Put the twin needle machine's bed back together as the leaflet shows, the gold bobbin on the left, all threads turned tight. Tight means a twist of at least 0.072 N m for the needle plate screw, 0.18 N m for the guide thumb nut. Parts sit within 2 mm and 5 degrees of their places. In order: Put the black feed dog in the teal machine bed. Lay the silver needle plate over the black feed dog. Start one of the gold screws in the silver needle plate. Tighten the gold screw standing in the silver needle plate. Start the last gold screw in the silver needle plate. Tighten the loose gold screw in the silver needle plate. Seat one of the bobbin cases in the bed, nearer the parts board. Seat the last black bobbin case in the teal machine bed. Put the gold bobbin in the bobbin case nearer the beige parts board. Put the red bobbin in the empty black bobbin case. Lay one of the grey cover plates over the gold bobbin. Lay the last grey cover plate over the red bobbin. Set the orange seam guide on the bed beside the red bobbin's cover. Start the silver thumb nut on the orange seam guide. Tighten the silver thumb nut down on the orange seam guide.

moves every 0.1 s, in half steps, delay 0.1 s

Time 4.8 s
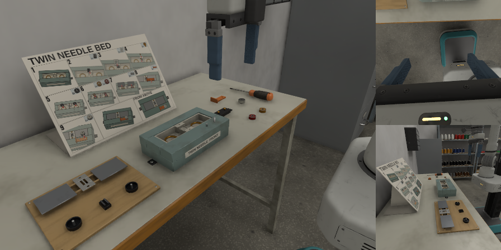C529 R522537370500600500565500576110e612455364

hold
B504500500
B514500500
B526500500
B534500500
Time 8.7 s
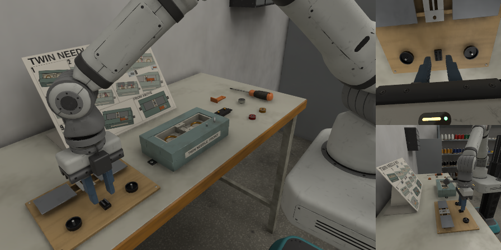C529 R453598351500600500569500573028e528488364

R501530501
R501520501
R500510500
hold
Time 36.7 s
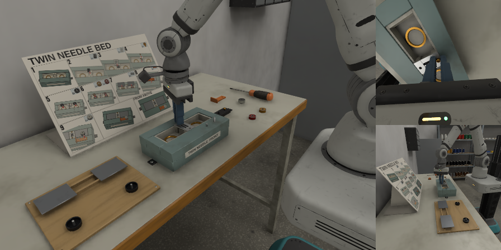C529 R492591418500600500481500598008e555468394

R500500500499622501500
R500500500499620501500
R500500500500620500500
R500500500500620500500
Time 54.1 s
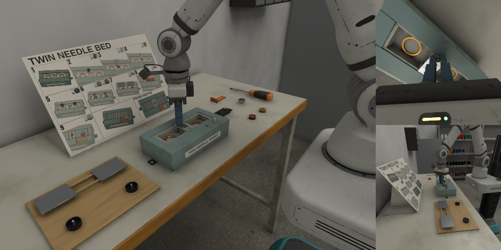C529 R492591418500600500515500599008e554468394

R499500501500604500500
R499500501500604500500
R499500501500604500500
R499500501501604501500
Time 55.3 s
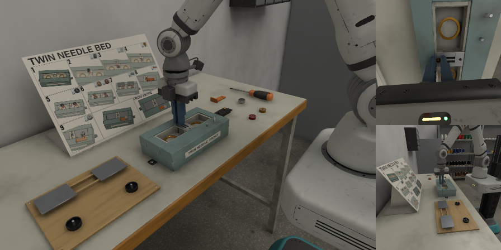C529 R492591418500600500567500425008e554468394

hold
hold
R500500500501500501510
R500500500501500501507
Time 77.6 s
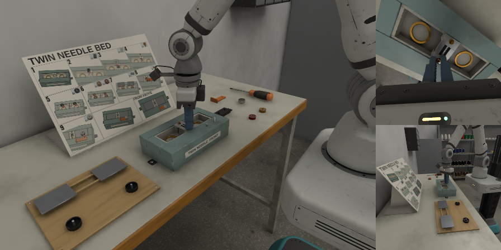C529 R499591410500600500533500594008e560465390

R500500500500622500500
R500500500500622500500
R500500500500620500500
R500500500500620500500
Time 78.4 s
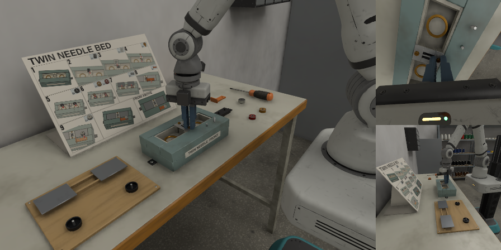C529 R499591410500600500585500447008e560465391

R500500500501620501500
R500500500500620500500
R500500500500612500507
R500500500500570500500
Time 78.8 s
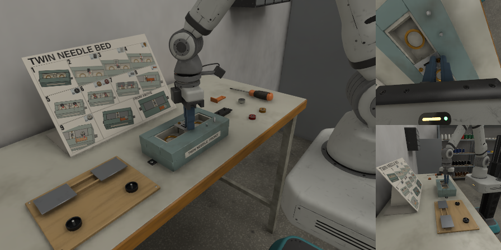C529 R499591410500600500512500401008e560465390

R500500500500526500500
hold
R500500500500492500500
R500500500500450500500
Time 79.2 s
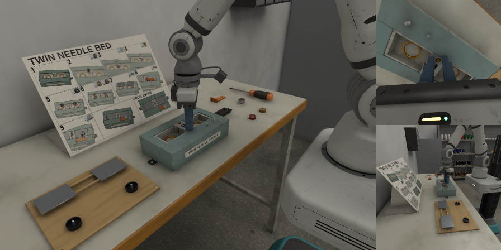C529 R499591410500600500491500400015e560465390

R500498500500406500500
R500498500500384500500
R500498500500380500500
R500500500500378500500
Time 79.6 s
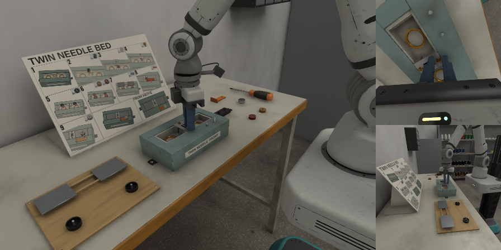C529 R499591410500600500556500417015e560465390

R500500500500378500500
R500500500500380500500
R500500500500380500500
R500500500500380500500
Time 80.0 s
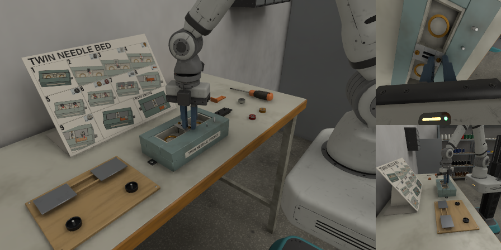C529 R499591410500600500600500493015e560465390

R500500500500380500500
R500500500500380500500
R500500500499378499500
R501500499500378500500
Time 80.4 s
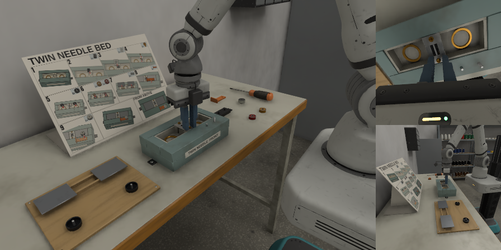C529 R499591410499600500568500573015e560465390

R500500500500380500500
R500498500500380500500
R500498500500380500500
R500500500500380500500
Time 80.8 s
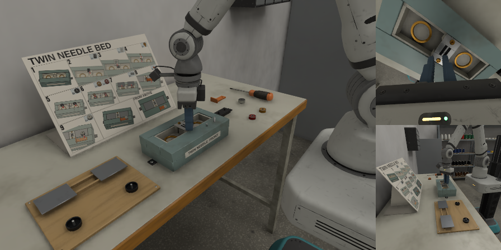C529 R499591410500600500485500599015e560465390

R500500500500380500500
R500500500500378500500
R500500500501378501500
R500500500501380501500
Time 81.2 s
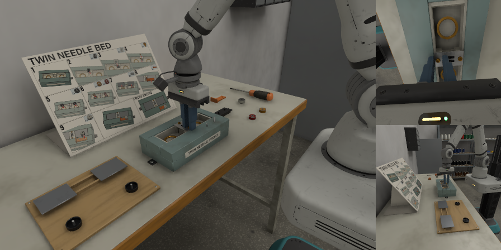C529 R499591410500600500413500550015e560465390

R500500500500380500500
R500500500500380500500
R500498500500380500500
R501498499500380500500
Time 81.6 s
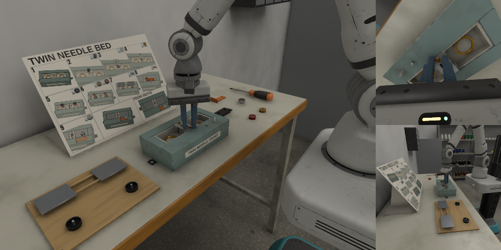C529 R499591410500600500407500464015e560465390

R500500500500388500492
R501500501500428500500
hold
R500500500500496500500
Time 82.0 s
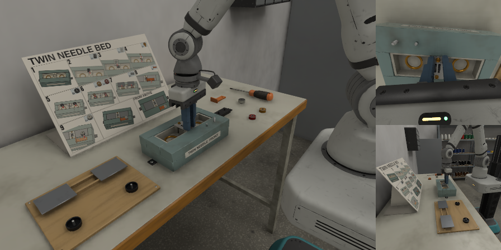C529 R499591410500600500448500415009e560465390

hold
hold
R500500500500500500497
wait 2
R500500500500550500500
R500500500501600501500
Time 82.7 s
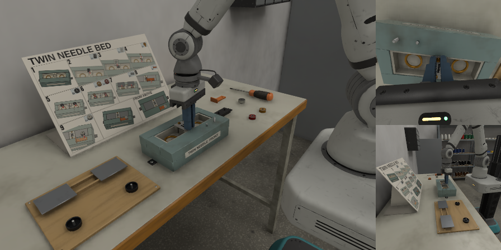C529 R499591410500600500445500416008e560465391

R500500500501620501500
R500500500500620500500
R500500500500620500500
R500500500500620500500
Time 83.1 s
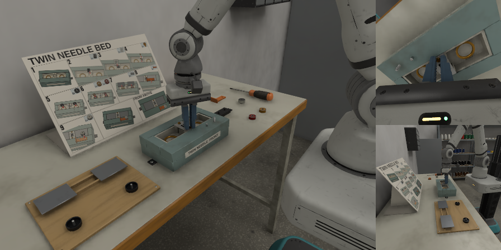C529 R499591410500600500401500489008e560465390

R500500500500622500500
R500500500500622500500
R500500500500620500500
R500500500499620501500
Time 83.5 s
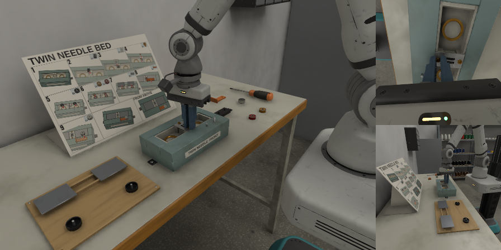C529 R499591410500600500429500571008e560465390

R500500500499620501500
R500500500500620500500
R500500500500620500500
R500500500500622500500
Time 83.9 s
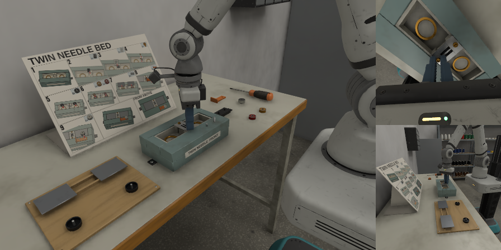C529 R499591410500600500511500599008e560465390

R500500500500622500500
R500500500500620500500
R500500500500620500500
R500500500500620500500
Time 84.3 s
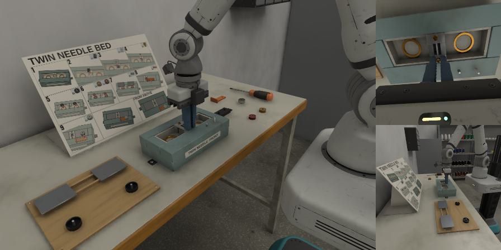C529 R499591410500600500585500553008e560465390

R500500500500620500500
R500498500500622500500
R500500500500622500500
R500500500500620500500
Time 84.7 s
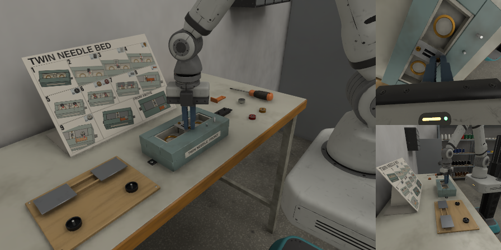C529 R499591410500600500594500467008e560465390

R500498500500620500500
R500498500500620500500
R500498500501620501500
R500498500501612501507
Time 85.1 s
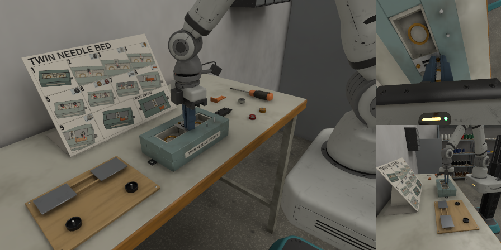C529 R499591410500600500533500406008e560465390

R500498500500572500500
hold
R500500500500504500500
R500500500500492500500
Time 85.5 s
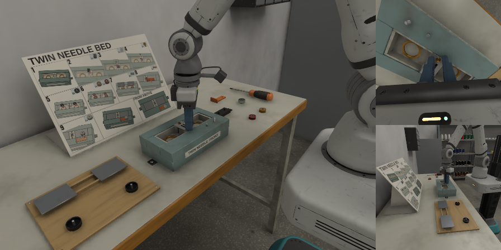C529 R499591410500600500491500400015e560465390

R501500499500452500500
R500500500500410500500
R500500500500390500500
R500500500500388500500
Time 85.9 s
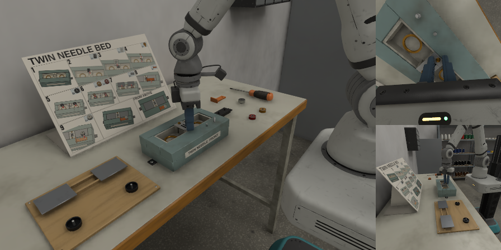C529 R499591410500600500535500406015e560465390

R501500501500388500500
R500500500500386500500
R500500500500386500500
R500500500500386500500
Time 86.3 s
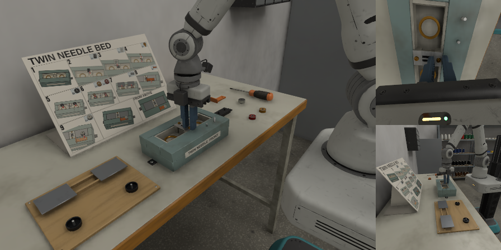C529 R499591410500600500593500463015e560465390

R500498500500386500500
R500498500500386500500
R501500499500386500500
R501500499500386500500
